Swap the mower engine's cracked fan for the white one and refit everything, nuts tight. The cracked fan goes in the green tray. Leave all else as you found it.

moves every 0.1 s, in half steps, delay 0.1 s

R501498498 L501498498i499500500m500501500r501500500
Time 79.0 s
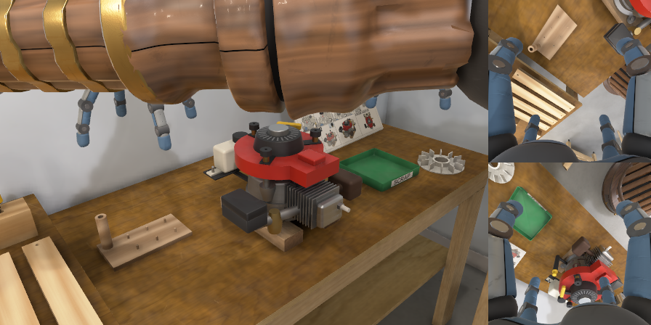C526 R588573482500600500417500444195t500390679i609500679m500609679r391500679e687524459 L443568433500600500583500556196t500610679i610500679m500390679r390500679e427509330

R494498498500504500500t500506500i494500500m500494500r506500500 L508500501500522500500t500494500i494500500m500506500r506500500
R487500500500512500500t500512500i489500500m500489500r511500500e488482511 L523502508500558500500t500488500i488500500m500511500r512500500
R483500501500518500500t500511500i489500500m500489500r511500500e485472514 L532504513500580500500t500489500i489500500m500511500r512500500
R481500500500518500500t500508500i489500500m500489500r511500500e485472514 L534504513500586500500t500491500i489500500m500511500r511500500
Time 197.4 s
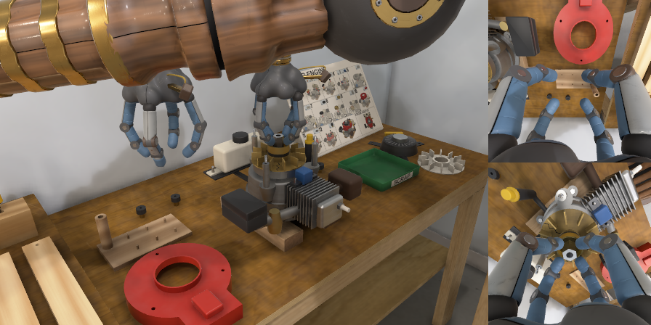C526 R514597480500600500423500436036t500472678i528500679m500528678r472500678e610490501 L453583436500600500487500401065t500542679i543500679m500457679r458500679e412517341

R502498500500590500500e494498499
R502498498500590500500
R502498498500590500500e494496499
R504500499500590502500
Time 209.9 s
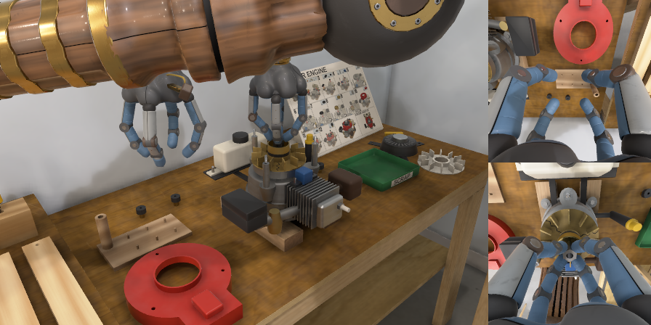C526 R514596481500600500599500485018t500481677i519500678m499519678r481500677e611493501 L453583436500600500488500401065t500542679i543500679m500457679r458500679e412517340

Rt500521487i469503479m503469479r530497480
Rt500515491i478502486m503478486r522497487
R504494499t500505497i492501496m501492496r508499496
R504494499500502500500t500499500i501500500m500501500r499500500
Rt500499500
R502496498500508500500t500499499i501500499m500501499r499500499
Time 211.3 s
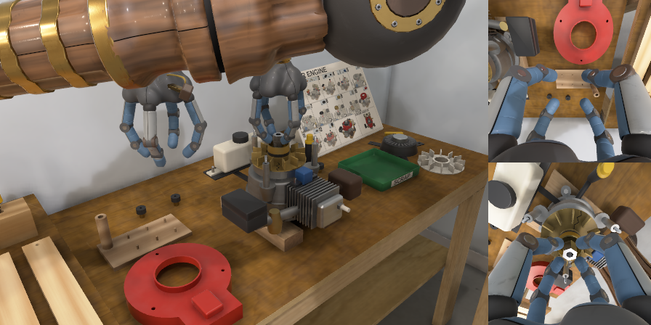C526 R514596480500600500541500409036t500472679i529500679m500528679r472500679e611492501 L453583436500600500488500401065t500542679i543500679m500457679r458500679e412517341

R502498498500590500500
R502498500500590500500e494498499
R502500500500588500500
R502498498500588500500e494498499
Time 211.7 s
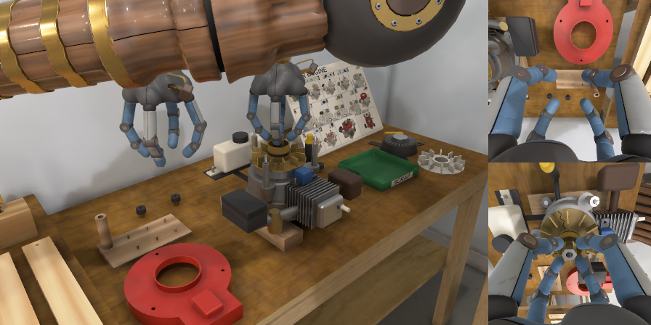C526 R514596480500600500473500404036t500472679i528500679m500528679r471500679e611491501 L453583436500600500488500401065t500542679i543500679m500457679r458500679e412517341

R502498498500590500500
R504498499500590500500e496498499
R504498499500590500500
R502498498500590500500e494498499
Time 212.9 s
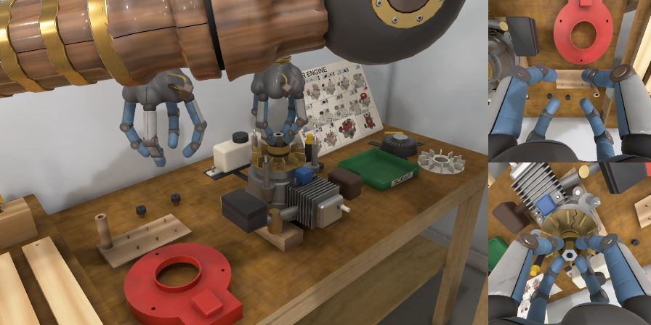C526 R514596480500600500430500571036t500472679i528500679m500528679r471500679e609487500 L453583436500600500487500401065t500542679i543500679m500457679r458500679e412517341

R502498498500590500500e494498499
R504498499500590500500
R504498499500590502500e496496499
R502500498500590502500
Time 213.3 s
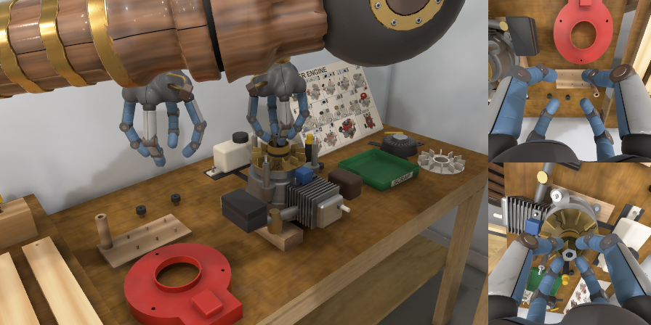C526 R514596481501600500492500600036t500472679i528500679m500528679r471500679e608485499 L453583436500600500488500401065t500542679i543500679m500457679r458500679e412517341

R502498500500590500500e491490496
R504500499500582500500t500503500i497500500m500498500r503500500
R502498498502550500500t500508500i491500500m500492500r509500500
Rt500512500i488500500m500488500r512500500
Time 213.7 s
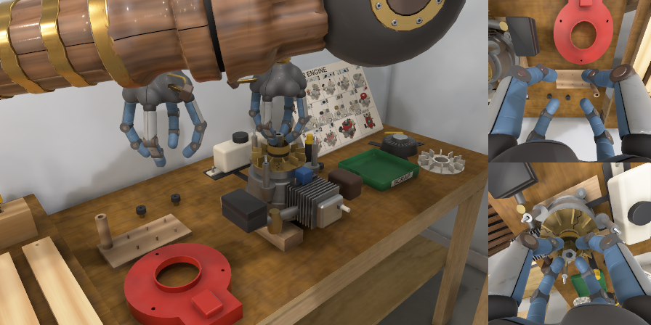C526 R514596481500600500556500583035t500473679i528500679m500527679r472500679e607482499 L453583436500600500488500401065t500542679i543500679m500457679r458500679e412517341

R502498498500500500500t500504499i496500499m500496499r504500499
R502498498500492500500t500506496i490500494m500491494r510500494
R502500498500460500500t500516490i477500485m500477485r523500485
R502498498500426500500t500525484i466500476m501466476r533500476e502510502
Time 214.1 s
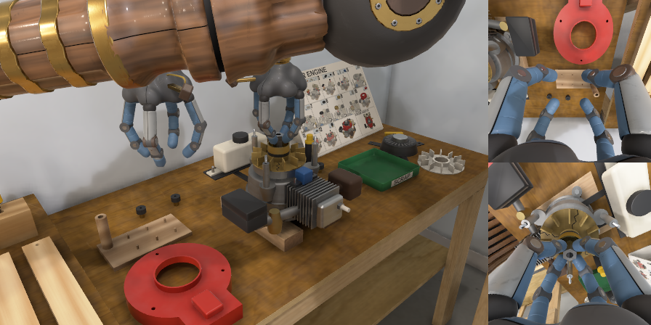C526 R514596480500600500560500580022t500479679i521500679m500521678r480500679e607482499 L453583436500600500488500401065t500542679i543500679m500457679r458500679e412517341

R504496499500412500500t500524484i466500476m501466476r533499476
R504494499500410500500e502512502
R504494501500410500500
R502494500500410500500e502512502
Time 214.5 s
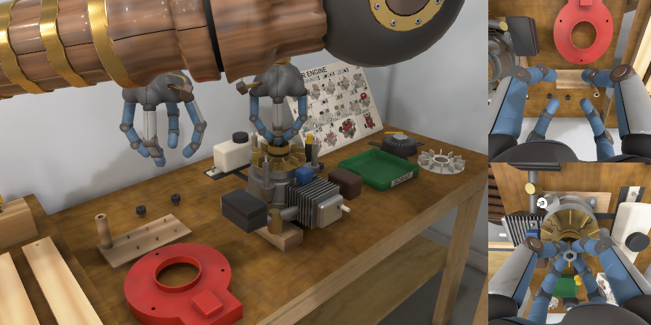C526 R514597480500600500502500600018t500481677i519499677m499519677r481501677e608485499 L453583436500600500488500401065t500542679i543500679m500457679r458500679e412517340

R502494500500410500500i467501477
R502494498500410500500e502512502
R502494500500410500500e502508502
R502494500500410500500e498504500
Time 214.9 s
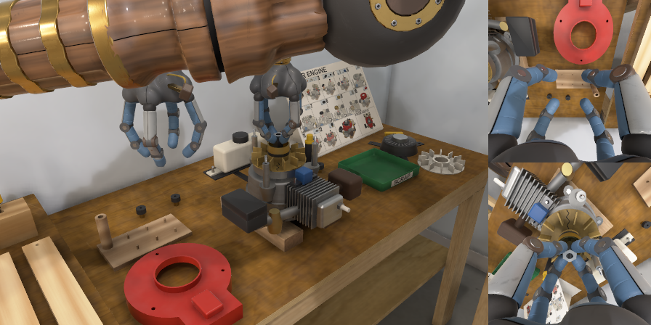C526 R514596480500600500437500578018t500481677i519499677m499519677r481501677e609487500 L453583436500600500487500401065t500542679i543500679m500457679r458500679e412517340

R502494498500410500500
R502494498500410500500m502467477r532497478e500512502
R502494500500410500500
R502494498500410500500e496504499
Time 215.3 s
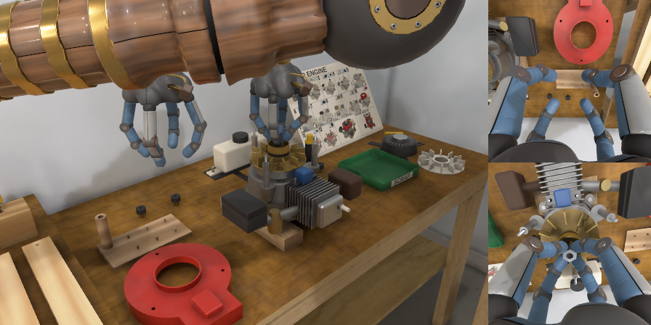C526 R514596480500600500402500519018t500481677i519499677m499519677r481501677e610489500 L453583436500600500487500401065t500542679i543500679m500457679r458500679e412517340

R502494498500410500500
R502494498500410500500e500510502
R502494498500410500500
R502494498502410500500i467502477e498502500
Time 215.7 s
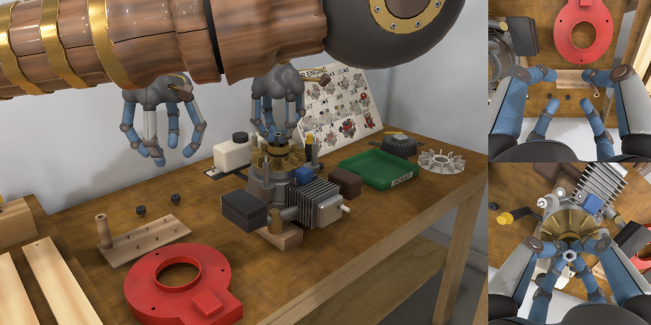C526 R514596481500600500412500452018t500481678i519499677m499519677r481501677e610490501 L453583436500600500487500401065t500542679i543500679m500457679r458500679e412517340

R502494498500410502500
R502494498500410500500e500504500
R502494498500410500500
R502494498500410500500e498508502
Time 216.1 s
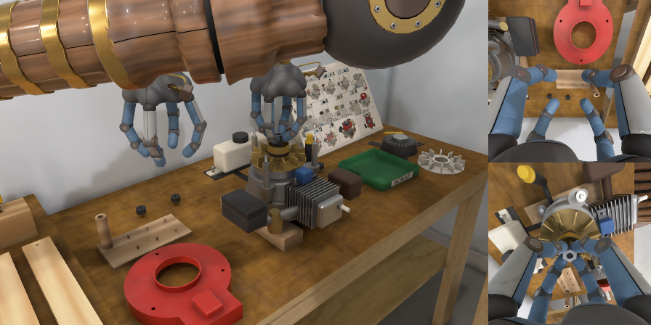C526 R514596481500600500464500407018t500481677i519499677m499519677r481501677e611491501 L453583436500600500488500401065t500542679i543500679m500457679r458500679e412517340

R502494498500410500500
R502496498500410502500e498502500
R502494498500410502500
R502494498502410500500
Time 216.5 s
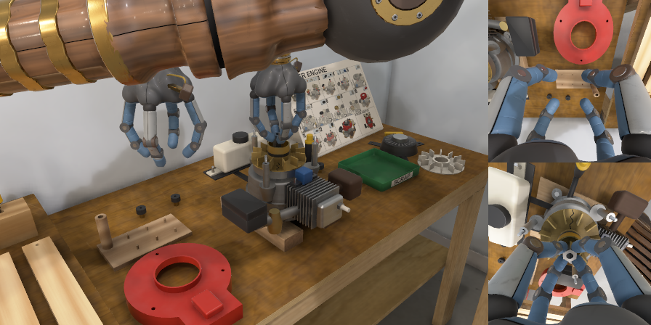C526 R514596481500600499532499405018t500481677i519499677m499519677r481501677e611492501 L453583436500600500488500401065t500542679i543500679m500457679r458500679e412517340

R504496499500410500500i468503477m503467477r532496478e498506500
R504500499500410500500
R504498499500410500500e498504500
R504498499500418500500
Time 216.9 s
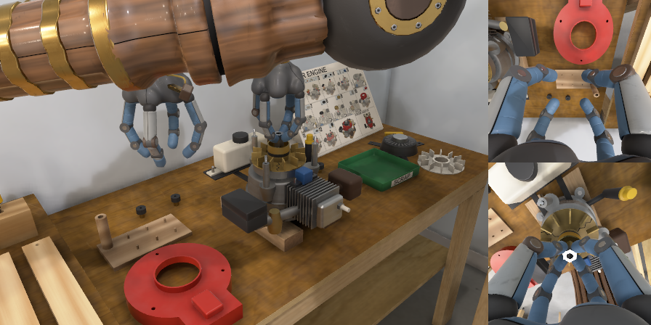C526 R514596480500600500586500448018t500481677i519500677m499519677r481501677e611493501 L453583436500600500488500401065t500542679i543500679m500457679r458500679e412518341

R502496498500450500500
R502494498
R502494498500498502500
R504494499
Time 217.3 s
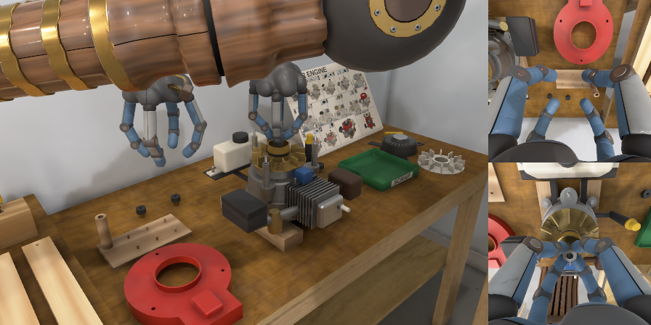C526 R514595480500600500599500485018t500481677i519500677m499519677r481501677e611493501 L453583436500600500487500401065t500542679i543500679m500457679r458500679e412518341

R504494501500500500500
R502496500
R502498498
Rr532495478
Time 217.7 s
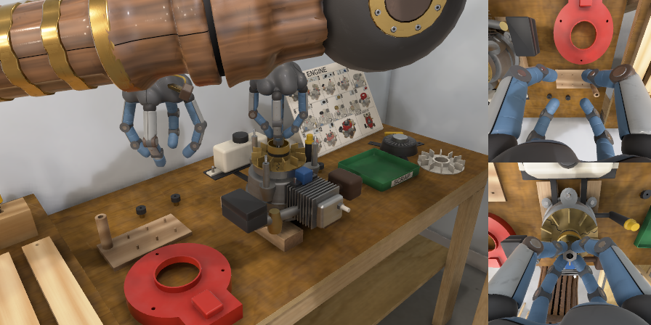C526 R514595481500600500599500486018t500481677i519500677m499519677r481501677e612493501 L453583436500600500488500401065t500542679i543500679m500457679r458500679e412518341

R502494498
R502478498
R504456499
R508434500500504500500e509468498
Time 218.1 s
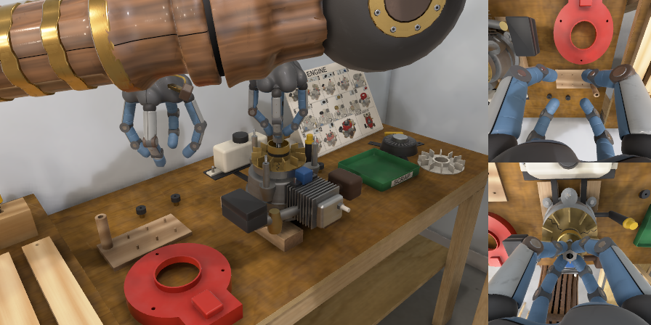C526 R514592480500600500599500486018t500481677i519500677m499519677r481501677e612492501 L453583436500600500488500401065t500542679i543500679m500457679r458500679e412518341

R518424500500510500500e519454496
R551438503500530500500e548456498
R587464507500554500500e578466501
R608488509500568500500e596476501
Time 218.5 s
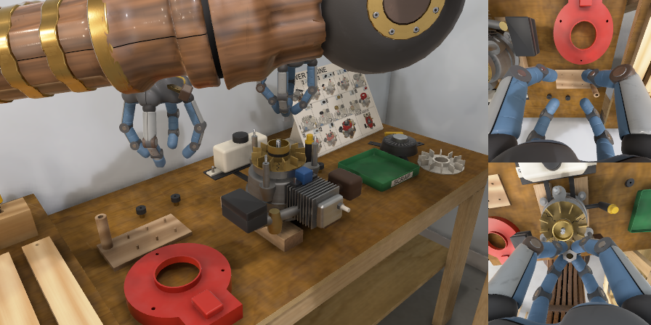C526 R521578481500600500595500469018t500482677i518498677m498519677r481501677e619483500 L453583436500600500487500401065t500542679i543500679m500457679r458500679e412518341

R616508511498574500500i468506478m507467477r532494478e599484497
R612528510498578500500e593494494
R605544509498578500500e586506492
R597560507498578498500e575520494
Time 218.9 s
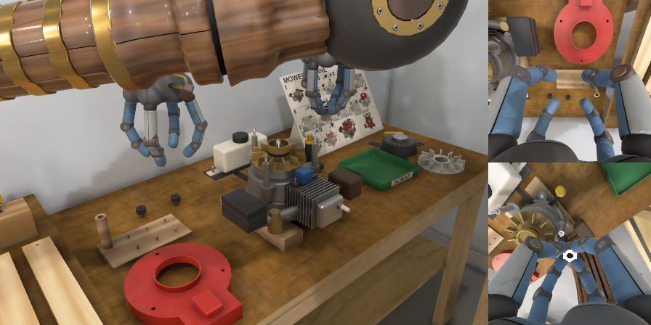C526 R546582483499600500562501422018t500482677i518498677m497519677r481501677e641478499 L453583436500600500487500401065t500542679i543500679m500457679r458500679e412518341

R589572507500576498500i468507477m508467476r532493478e562530495 L506498501
R585580506500574500500e563538493 L522500513500504500500
R585580506500574500500e563544491 L543502530500510500500
R585580506500574500500e564550489 L567502548500516502500
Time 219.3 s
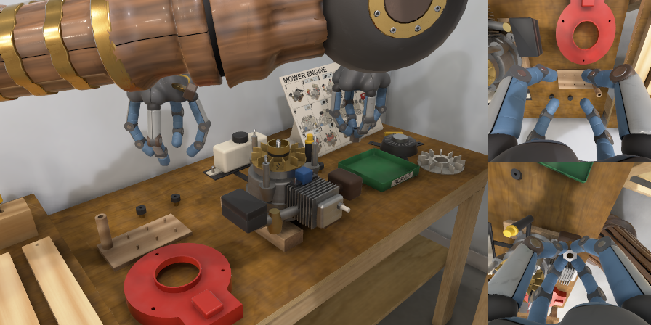C526 R565599485500600500509500400018t500482677i518498677m498519677r481501677e658484497 L456584438500600500485500401065t500542679i543500679m500457679r458500679e412518343

R585580506500574500500t499523485i468508478e565554485 L585502560500520502500
R585580506500574498500 L594504566500522500500
R579580505500570498500 L596504568502524500500
R561582503500556500500t499523485i468509477m509467476r532492478 L594504566502524500500e536500608
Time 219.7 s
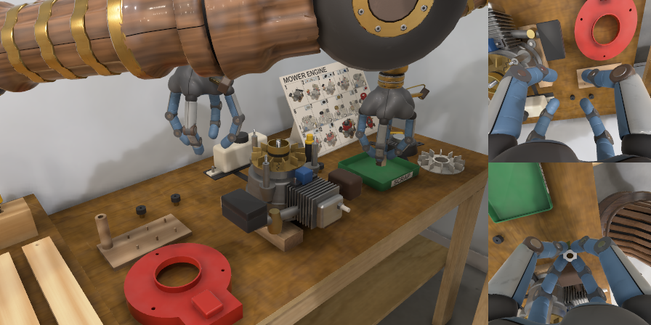C526 R584617486500600500453500412018t500482677i518498677m498519677r481501677e674495493 L475585452499600499470499405065t500542679i543500679m500457679r458500679e416518363

R543582501502538500500 L592504565500524498500e542500606
R523580499502518498500 L592504565500524498500e549504603
R507576497500506498500 L592504565502522498500e552502597
R498562498t499523485m510467476 L589504562502522498500e559502595
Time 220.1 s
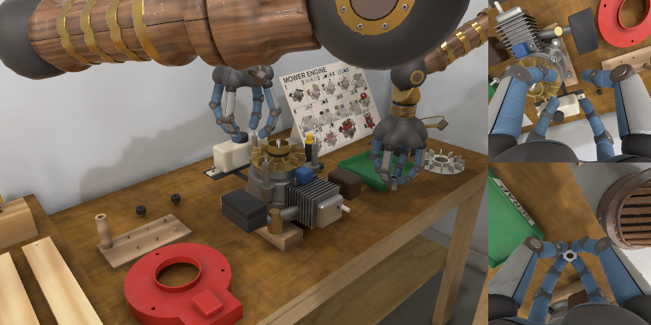C526 R592636487500600500433500426018t500482677i518498677m498519677r481501677e682510490 L496586467499600499453499412065t500542679i543500679m500457679r458500679e426518387

R498544498 L581504559502520500500e559504585
R498532498 L564502545502516500500e549504564
R501528496 L545500528502512498500e532502540
R499514496t499523485i468510477m511466476r531491478 L520500511
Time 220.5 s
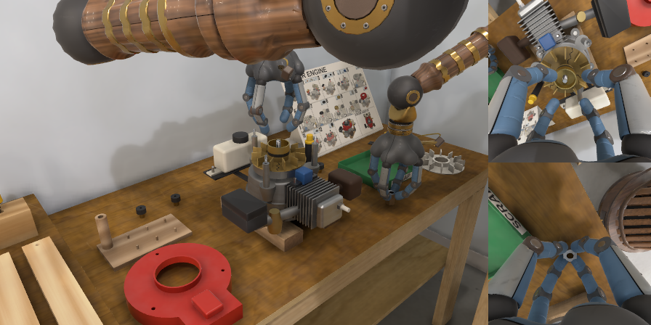C526 R592646487500600499433500426018t500482677i518498677m498519677r481501677e679519490 L513587480499600499441499419065t500542679i543500679m500457679r458500679e438518405

hold
Rt500522486i467502477m502467477r533499477 L498498498
hold
hold
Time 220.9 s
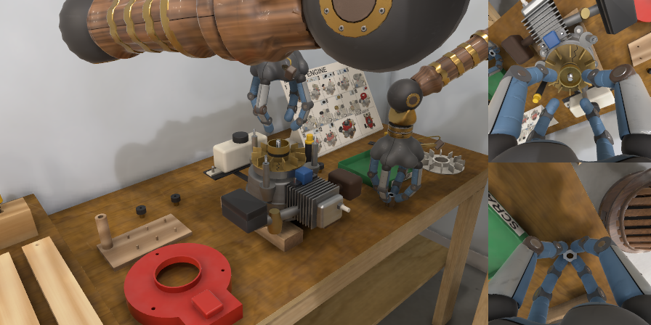C526 R592647487500600500433500426017t500482677i518498677m497519677r481502677e679521490 L514587480500600500440500420065t500542679i543500679m500457679r458500679e440518407

hold
L497500497
L495500497
hold
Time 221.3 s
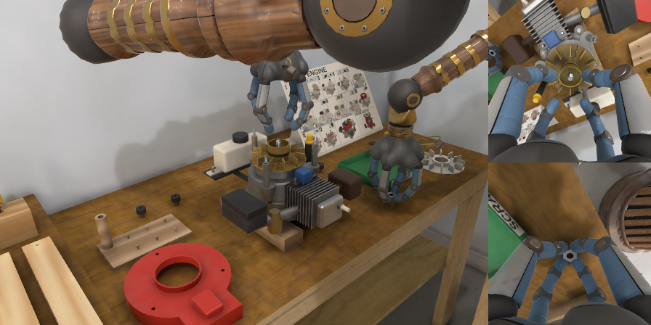C526 R592647487500600500433500426017t500482677i518497677m497519677r481502677e679521490 L514587481500600500440500420065t500542679i543500679m500457679r458500679e440518407

hold
hold
Rt500512494i482502490m502482490r518498490 L499516496
R500498500t500499500i499500500m500499500r501500500 L499536496
Ri501500500m500501500r499500500 L498546498
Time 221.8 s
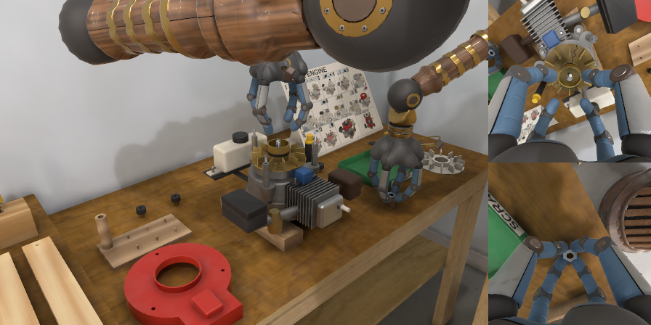C526 R592647487500600500433500426018t500482677i518497677m497519677r481502677e679521490 L514588480500600500440500420065t500542679i543500679m500457679r458500679e440519407

Rt500499499i501500499m500501499r499500499 L498548498
R500498498t500499499i501500499m500501499r499500499 L498546498e504520499
Rt500498500i502500500m500502500r498500500 L498538498
Rt500492501i508502501m501507501r493499501 L501530496
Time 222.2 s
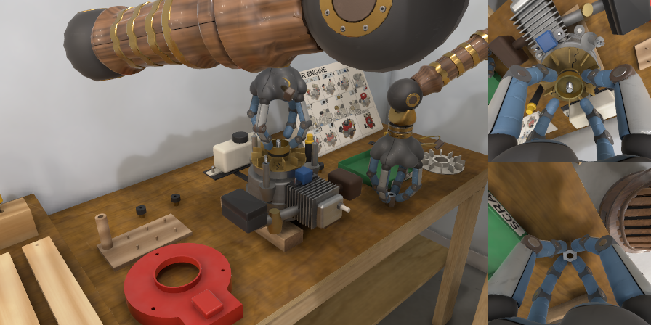C526 R592647487500600500433500426023t500479677i521497677m497522677r479502677e679520490 L513599481500600500440500420065t500542679i543500679m500457679r458500679e440525406

R498494498t500492501i508502501m502507501r493498501 L501528496t500497500i497500500m500503500r502500500
R498474498t500494501i506502501 L498516498t500492500i492500500m500509500r508500500
R498452498i503501501m502503501r497499501 L498506498t500488500i488500500m500512500r512500500
R500432498 Lt500497499i495500499m500505499r505500499
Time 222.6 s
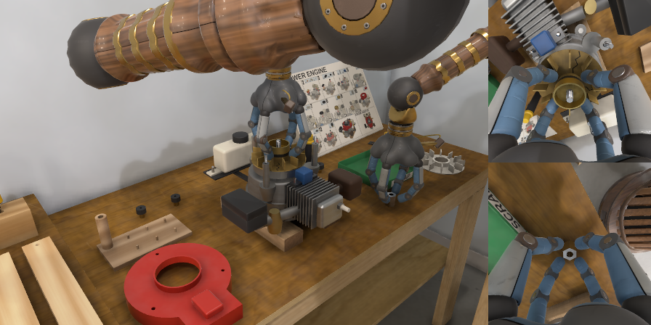C526 R592645487500600500433500426037t500471678i528499678m499528678r472501678e680519490 L514605481500600500440500420059t500539679i540500679m500460679r460500679e441528406

R500420498e506444501 Lt500490495i484500493m500516493r515500493
R498414498e506436501 Lt500481490i472500485m500529484r528500485
R498414500t500497500i504501500m500503500r497500500e507438497 Lt500475487i464500479m500536479r535500480e502506500
R494418509t500491500i509501500m500509500r491500500e507442497 L498488498
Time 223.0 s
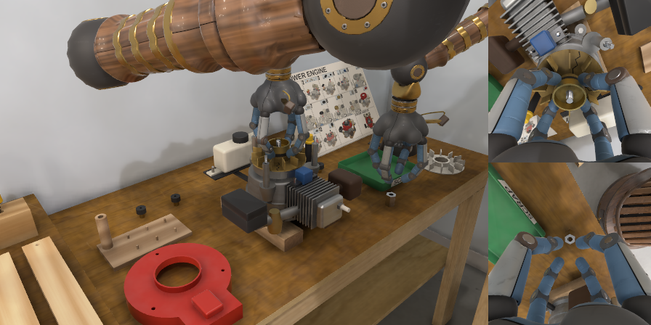C526 R592626487500600500433500426039t500471678i529499679m500530679r471500679e683503489 L514606480500600500440500420046t500533678i533500678m500467678r468500677e441529406

R487420522500498500500t500490500i510500500m500510500r489500500e498444500 L498478498i466500480m500534480r533500481
R476426544500496500500e485450505 L501472496
R467430566498496500500e476458509 L500464498
R461434577498496500500i502500500e466468513 L498456498e497472505
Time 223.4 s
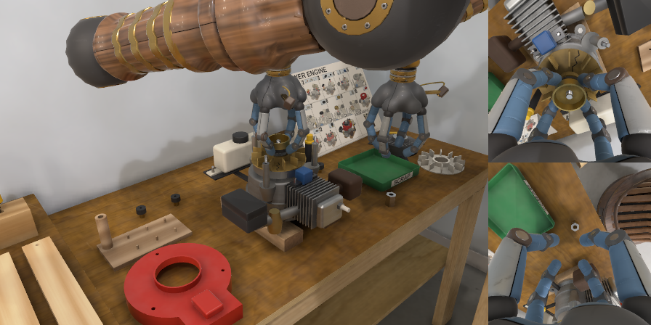C526 R589611493500600501434500425058t500461678i538500679m500539679r461500679e682493489 L514602480500600500440500420045t500533677i533500678m500468677r468500677e441527406

R458436579500496500500e466474513 L498452498
R460438579502496500500e462480514 L500452498
R461438577502494500500e462484514 L501462496
R461440573e458488515 L499478496
